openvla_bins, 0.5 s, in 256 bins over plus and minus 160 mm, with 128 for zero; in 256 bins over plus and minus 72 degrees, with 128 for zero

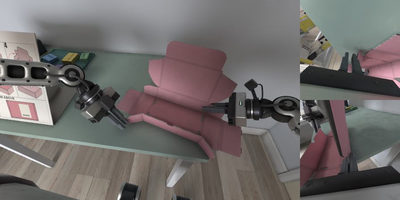R 208 29 495, -81 1 58, 41 -70 59, 2. L -92 80 452, 60 70 39, 42 -69 59, 11. Base. Head 12 50. Camera 433, 0 -64 -77

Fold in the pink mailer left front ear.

128 128 128 128 128 128 0 143 110 149 127 132 126 107 128 128 128 128 128
